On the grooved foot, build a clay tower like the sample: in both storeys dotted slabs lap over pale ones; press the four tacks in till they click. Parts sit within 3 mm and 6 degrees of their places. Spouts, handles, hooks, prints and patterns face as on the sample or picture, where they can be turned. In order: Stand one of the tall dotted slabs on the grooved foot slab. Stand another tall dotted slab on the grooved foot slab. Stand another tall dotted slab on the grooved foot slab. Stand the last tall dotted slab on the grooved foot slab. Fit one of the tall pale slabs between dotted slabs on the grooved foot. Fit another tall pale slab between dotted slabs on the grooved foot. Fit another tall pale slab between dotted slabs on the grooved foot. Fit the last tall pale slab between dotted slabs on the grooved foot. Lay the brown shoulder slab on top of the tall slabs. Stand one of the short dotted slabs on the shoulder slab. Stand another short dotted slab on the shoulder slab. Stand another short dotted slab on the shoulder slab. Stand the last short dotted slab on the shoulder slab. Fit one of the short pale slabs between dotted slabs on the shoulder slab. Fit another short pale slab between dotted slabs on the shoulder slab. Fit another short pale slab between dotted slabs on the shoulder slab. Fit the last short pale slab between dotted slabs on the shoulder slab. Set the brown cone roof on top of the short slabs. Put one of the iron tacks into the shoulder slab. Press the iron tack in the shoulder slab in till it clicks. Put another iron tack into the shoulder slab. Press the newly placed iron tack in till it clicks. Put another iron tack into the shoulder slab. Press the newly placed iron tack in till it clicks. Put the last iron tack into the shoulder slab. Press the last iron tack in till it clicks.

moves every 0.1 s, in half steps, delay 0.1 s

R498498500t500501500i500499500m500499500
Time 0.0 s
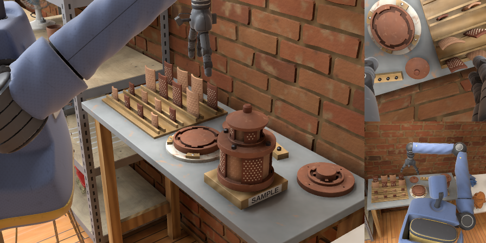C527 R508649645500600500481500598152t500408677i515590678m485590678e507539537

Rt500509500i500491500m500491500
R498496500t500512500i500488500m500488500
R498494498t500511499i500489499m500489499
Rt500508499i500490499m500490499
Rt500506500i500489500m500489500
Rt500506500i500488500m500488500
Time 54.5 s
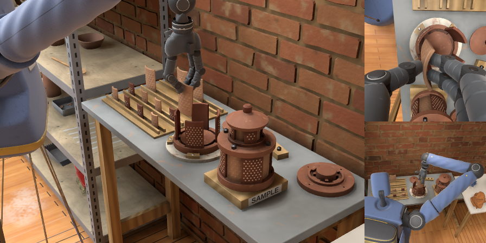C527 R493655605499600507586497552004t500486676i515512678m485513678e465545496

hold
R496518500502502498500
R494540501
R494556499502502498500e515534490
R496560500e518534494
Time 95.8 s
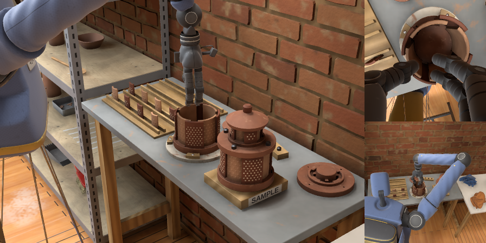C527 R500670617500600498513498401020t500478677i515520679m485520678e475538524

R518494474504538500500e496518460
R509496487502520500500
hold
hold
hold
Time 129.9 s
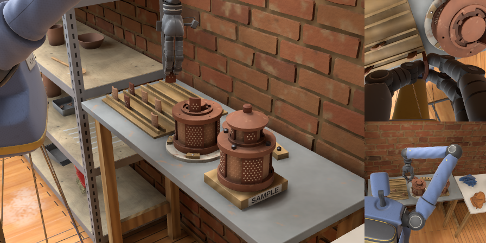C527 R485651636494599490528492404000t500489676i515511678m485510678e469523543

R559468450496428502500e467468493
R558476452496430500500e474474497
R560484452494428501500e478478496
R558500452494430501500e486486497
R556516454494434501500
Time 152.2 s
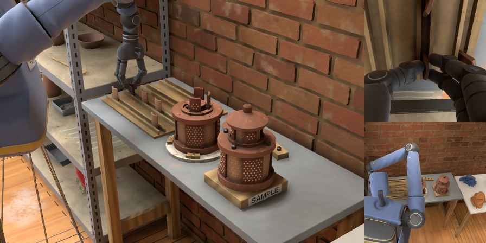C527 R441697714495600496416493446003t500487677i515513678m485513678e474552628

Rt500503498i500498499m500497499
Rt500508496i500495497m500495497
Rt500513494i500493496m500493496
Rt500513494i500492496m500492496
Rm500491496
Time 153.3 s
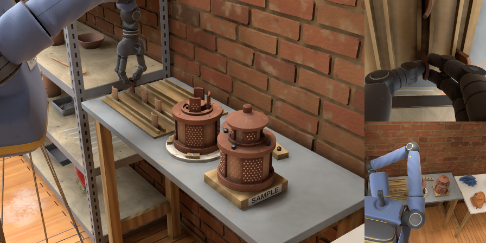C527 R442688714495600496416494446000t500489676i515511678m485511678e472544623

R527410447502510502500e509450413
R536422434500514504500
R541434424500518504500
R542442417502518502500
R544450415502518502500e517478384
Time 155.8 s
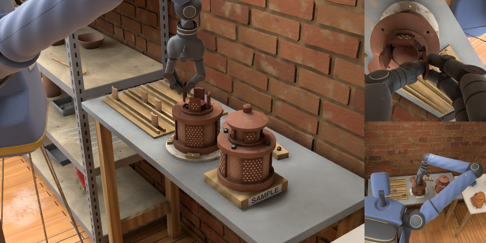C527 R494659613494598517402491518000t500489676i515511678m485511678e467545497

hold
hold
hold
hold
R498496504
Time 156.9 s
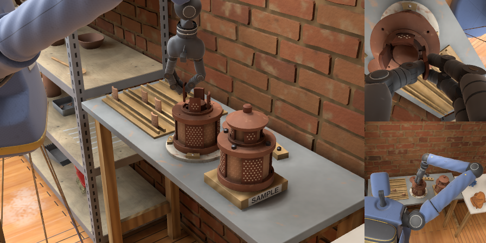C527 R494659613494598517402491518000t500489676i515511678m485511678e467546497

R498516502
R496510500
R496504500
R496500498
R498500496498500500500
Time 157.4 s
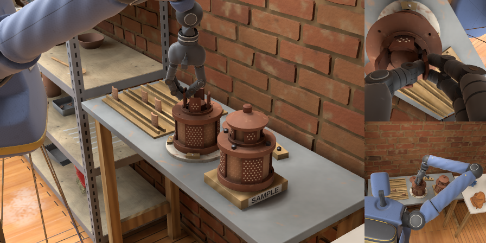C527 R494663613493598518402490517000t500489676i515511678m485511678e469549497

R498500502490500501500
R499502510484500500500
R498506516480500498500e521470574
R498510516478500500500e522470576
R497504510486500499500e513482549
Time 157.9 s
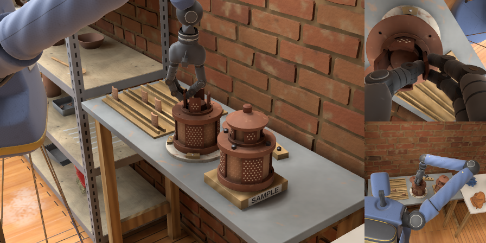C527 R494665614493599508402492518000t500490676i515511678m485510678e472544507

hold
hold
hold
Rt500495499i500504499m500504499
Rt500496499
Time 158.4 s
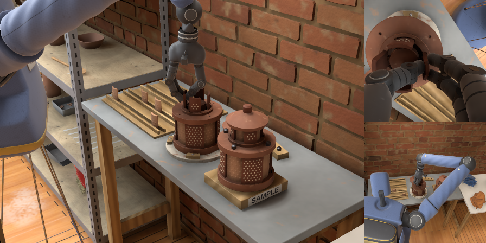C527 R494665614493600502402493518000t500490676i515511678m485511678e473542513

Rt500496499
Rt500494500i500504499m500505500
Rt500494501i500505500m500505501
Ri500506500
Ri500507501
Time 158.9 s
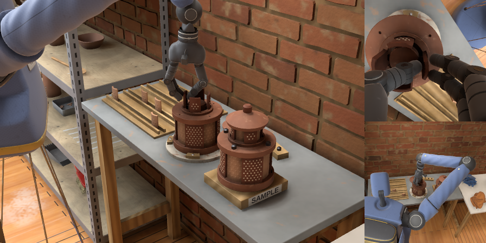C527 R494665615493600502402493518012t500482675i515517676m485517677e473542513

Ri500507502
Ri500507501
Ri500507501
Ri500506500
Ri500506500
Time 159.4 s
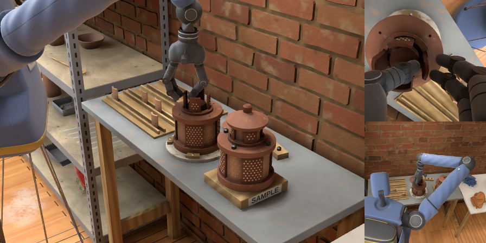C527 R494665615493600502402493518020t500480676i515528678m485518678e473542513

R498494502i500505500
R498468502i500505500
R496440504500498500500i500505500
R487438511500484500500i500505500e478468502
R476454520500468500500e484468518
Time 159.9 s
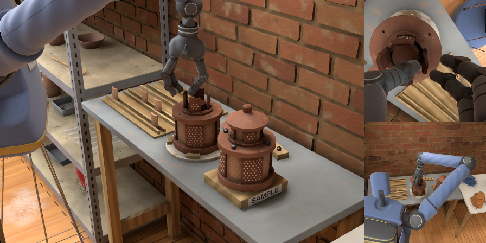C527 R494658615493600502402493516024t500480676i515536678m485518678e470537513

R467472533500452500500e493472531
R462484540500440498500e500474538
R456496543502434498500e504482544
R454504545502432500500e505484546
R454514545502432500500e509488549
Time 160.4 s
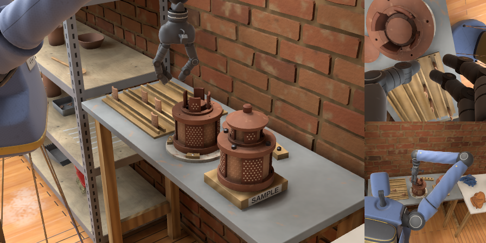C527 R486653623494600499404494472026t500480676i515538678m485518678e469530522

R454520545502432500500e513494551
R454534545502432502500e519502552
R454548545502430502500e524510558
R458566542502436502500e532522561
R464580538502444500500e538534563
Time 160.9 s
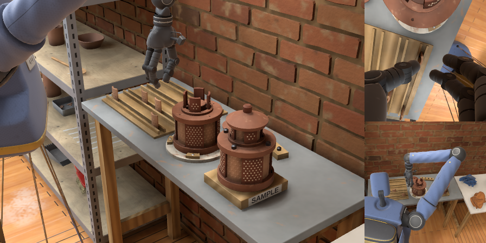C527 R475661635494600497440494420026t500480676i515538678m485518678e473528538

R471592527502456500500e544546556
R480590518502472500500e543552544
R487576509502486500500e537548529
R494552505502494500500e525538514
R496526502e514522503
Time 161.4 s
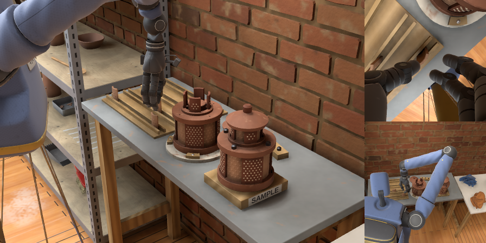C527 R469684641495600496471494405026t500480676i515538678m485518678e483539553

hold
hold
hold
R498510502500502500500
R498522502500504500500
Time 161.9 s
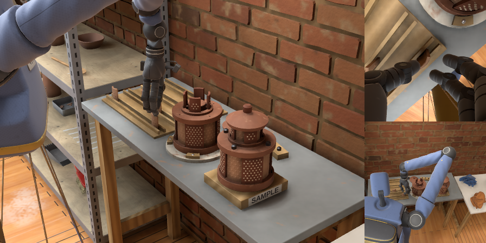C527 R468687642495600496472495404026t500480676i515538678m485518678e484541554

R498530502
R498530502
R496526500
R496520500
R498510502
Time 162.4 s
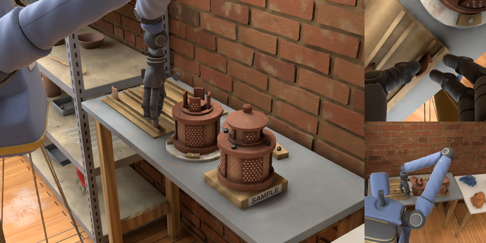C527 R468695642495600496470495405026t500480676i515538678m485518678e488547556

R498502502
hold
hold
Rt500503501m500496499
hold
Rt500504500m500496499
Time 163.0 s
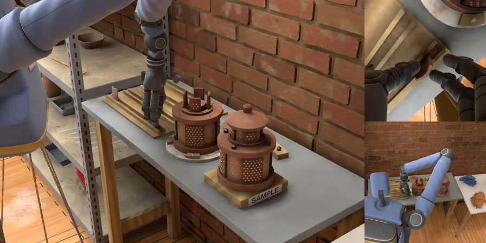C527 R468697642495600496470495405024t500481677i515538678m485517677e488548557

Rt500505499m500496499
Rt500506499m500496499
Rt500505499m500496499
Rt500504499m500496499
Rm500496499
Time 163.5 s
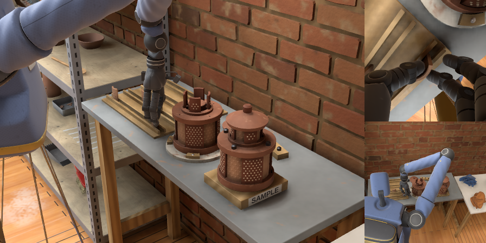C527 R468697642495600496470495405014t500488676i515538678m485511676e488548557

Rt500503500m500497500
Rt500504499
Rt500505500m500497500
Rm500496499
R498492500t500501500e498494498
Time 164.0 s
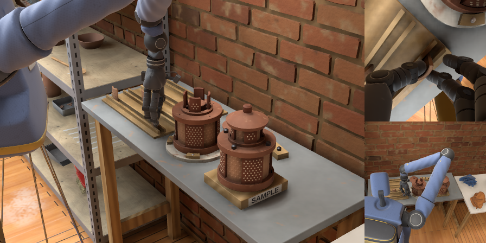C527 R468697642495600496470495405011t500491676i515538678m485511677e488548557

R498464500t500500499e485474487
R498430500t500499499e473456474
R500402498t500499499e462442462
R504388496m500496498e453434456
R509388491498500500500m500496498e449438455
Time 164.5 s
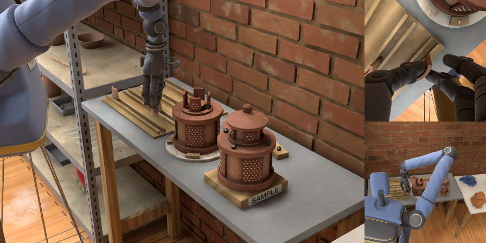C527 R469678641496600497470496405013t500488676i515538678m485509677e480535550

R517390484496498500500e449442453
R526392475496498498500e449446451
R535398468496496498500e449450451
R546408455494496499500e449456453
R555424446494494499500e455464456
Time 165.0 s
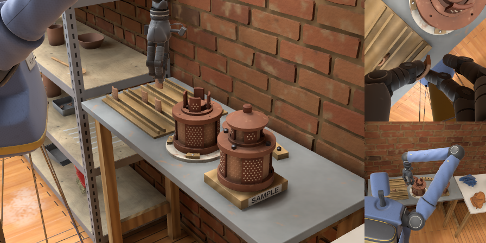C527 R476653634497600495472494404013t500487676i515538678m485509676e468523539

R564444437494494497500e464474459
R572464431491494495500e475484466
R573490428491492495500e487496473
R568510433491492495500e498506480
R547524451e509514489
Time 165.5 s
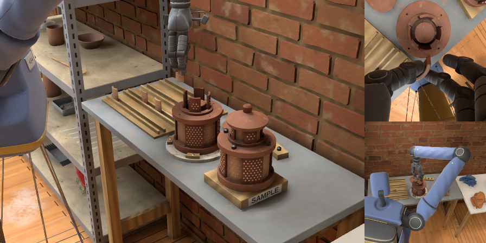C527 R494643616499599489478489403013t500487676i515538678m485509676e459517528

R527528473496498496500
R511520489
hold
hold
hold
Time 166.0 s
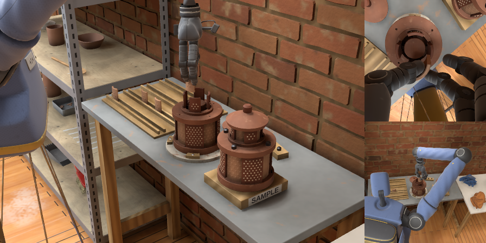C527 R500648610501599487479487403013t500487676i515538678m485509676e461519526

R496514500501504492500
R494530499503510488500
R494538497
R494534497
R494532499500500498500
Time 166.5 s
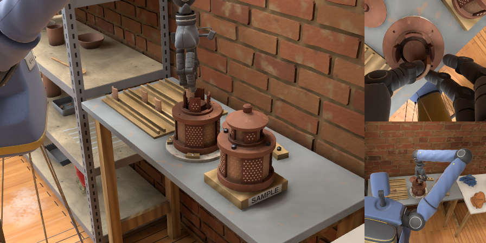C527 R499654609506599488474490404013t500487676i515538678m485509676e463522525

R494530501
R496522500e510512501
R496518500
R496512500e513520493
R496510502e519528488
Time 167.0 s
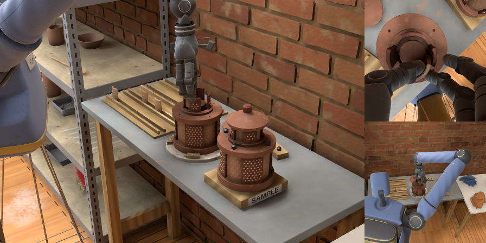C527 R499661609507599488474490404013t500487676i515538678m485509676e466525526

R498506502500502500500e521530486
R498502502500504500500e519528488
R494500505500510500500
R494500505502514500500
R494500503506512499500
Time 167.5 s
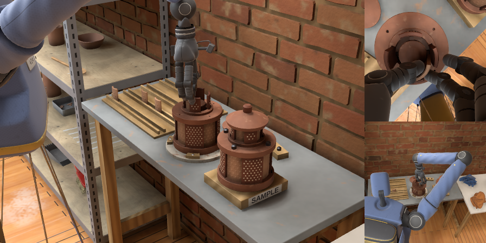C527 R498663609506599488469490405013t500487676i515538678m485509676e470531523

R498502496512508501500
R497508492516508500500
R497510490518510500500
R497506494512506501500
hold
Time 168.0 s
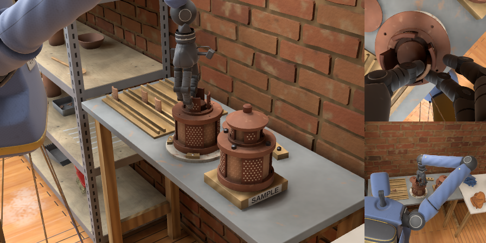C527 R498665607505600499461501408013t500488676i515538678m485509676e469536512

hold
Rt500498499m500502499
hold
hold
Rt500497500m500503501
